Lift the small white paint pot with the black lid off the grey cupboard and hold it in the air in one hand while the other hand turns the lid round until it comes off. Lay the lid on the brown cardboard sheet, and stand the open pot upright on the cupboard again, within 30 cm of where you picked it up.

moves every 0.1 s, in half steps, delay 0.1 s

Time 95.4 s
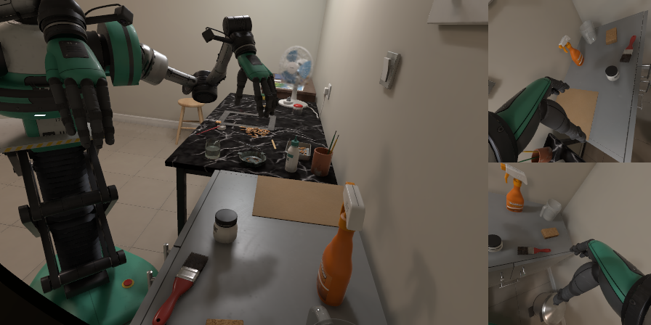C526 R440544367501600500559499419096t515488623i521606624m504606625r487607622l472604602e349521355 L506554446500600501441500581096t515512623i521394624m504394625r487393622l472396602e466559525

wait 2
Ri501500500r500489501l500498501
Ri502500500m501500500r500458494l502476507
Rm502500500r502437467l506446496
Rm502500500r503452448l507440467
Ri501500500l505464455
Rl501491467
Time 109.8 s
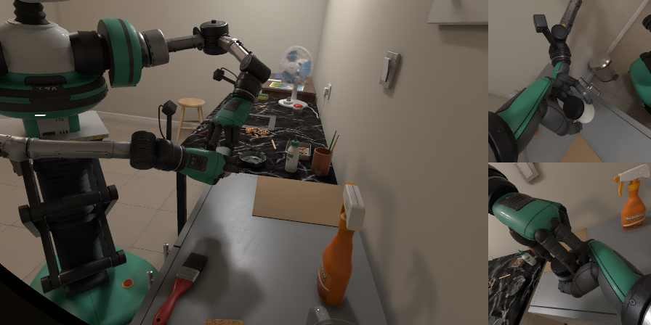C526 R491584421528548583595500468048t515513624i523576626m506577626r490543556l478542551e370558376 L490578422500600501567499575064t515492624i524416625m506412626r490459562l478460556e476513512

L500496497499604498500m500504500l500500502
L497498500499602498500m501502500r500500502
L498500501500602500500r500500502
L498500501502594499500t500495500i500505500m501505500r500501502l501501502
L500500500502580499500m500505500
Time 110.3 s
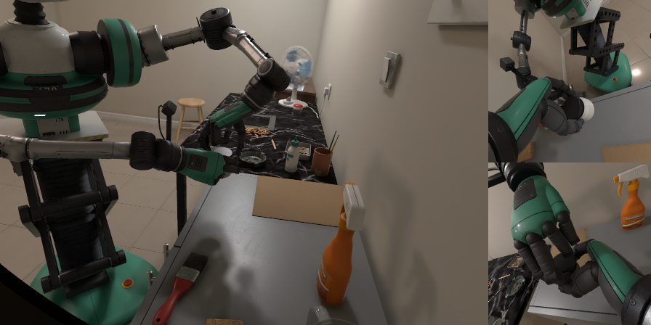C526 R491584421528548583595500467048t515513624i523576626m506577626r490543556l478542551e370558376 L490578421499600499600500492058t515490624i524417625m506417626r490459566l478461559e479507487

L500500500502556499500t500495500i500505500m500505500
L501500502502526499500t500496500i500505500m500504500
Lt500501500i500501500m500501500
Lt500492500i499504500m500504499r500500499l500500499
Lt501480497i499509499m500510497r500500497l500500497
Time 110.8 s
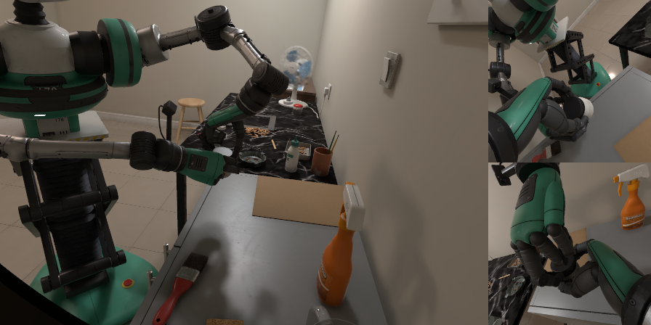C526 R491584421528548583595500467048t515513624i523576626m506577626r490543556l478542551e370558376 L490578421499600500595501468049t515486624i524422625m506422626r490460566l479461560e479507481

Lt502471494i499514498m500514496l501500497
Lt502477495i499512498m500512497r500500497l501499497
L497498500500486500500t501480496r500500497l501499497
L497498500500458500500t501484497i499510498m500510498r500500497e501498529
L498500501500430500500t501487498i499508499m500508499r500500497l500500498
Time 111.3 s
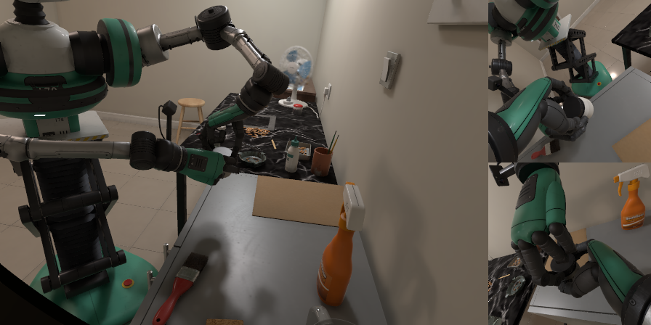C526 R491584421528549583595500468048t515513624i523576626m506577626r490543556l478542551e370558375 L490578421500600501598500481045t514483624i524423625m507423625r490460561l479460555e479507484

L500500500498410501500t502489498i499506499m500507498r500500497l500500498
L500500500498402501500t502490499m499506499l500500498
L498500501498398501500t502492499i499505500r500499498l500499498e489516600
L498500501498398501500
L497500500498398501500t502491499r499499499
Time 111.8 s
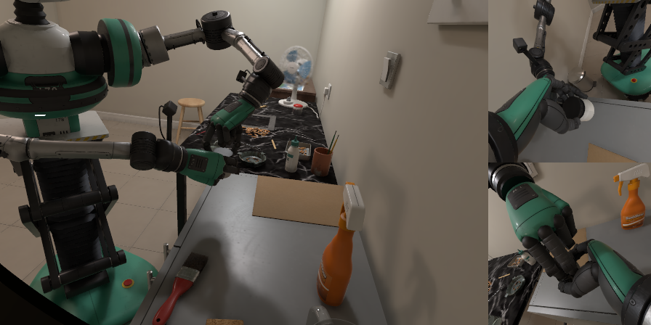C526 R491584421528549583595501468048t515513624i523576626m506577626r490543556l478542551e370558376 L490578421501600501583499556046t515484624i524423626m506423626r491460558l479460552e478509502

L497502500500406503500i499505499r499499499l500499499
L498500497498420501500t501491499m500505499e479548568
L497500495498444501500t501495500i500502500m500502500
L497500495498474501500t500499500i500499500m500499500r500501501l500501501
Lt501500500i500498500m500498500
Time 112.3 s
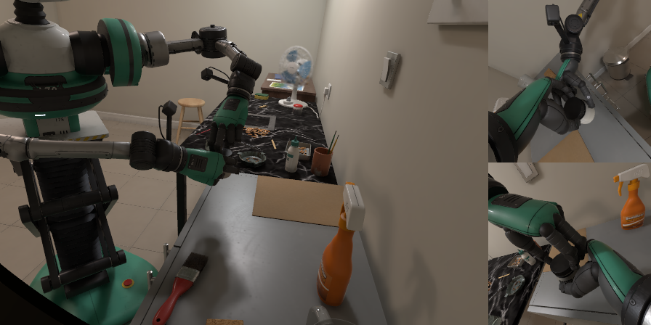C526 R490584421528549583595500468048t512512624i523575626m506577626r490543556l478542551e370558376 L490577421500600500528500596048t514486624i524424626m506424626r490459557l478459551e473520522

Rt507537491i498483496m500480493 L500502500500498500500t501500500i500497500m500498500
L502500503500514500500t501501500i500497500m500497500
L503498505500542500500t501502500i500497500m500497500
L503498505502570499500t500505500i500494500m500494500r500500502l501500502
L503496500500590500500t500504500
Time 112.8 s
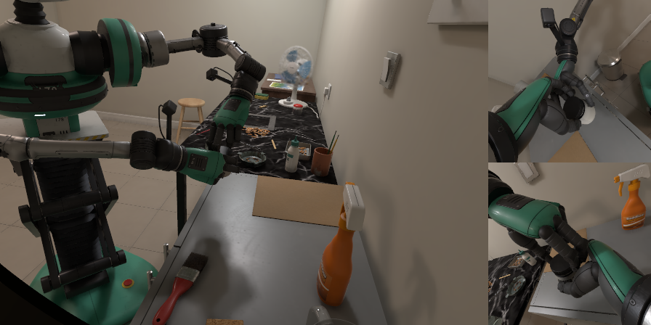C526 R491584422528548583595500468048t516512624i523575625m506576625r490543556l478542551e370558376 L490578422501600501553499585056t515489624i524418626m506419626r490460558l478460553e475515517

L502496499500600500500t500502500i500497500r500499504l501501505
L499496498498602501500m500499499r500500504l500501503
L499498498500602500500r500500502l500500503
L498500501499602498500r500500502l500500502
L498500501499594498500t500494500i500504500m501505500r500500503l500501503
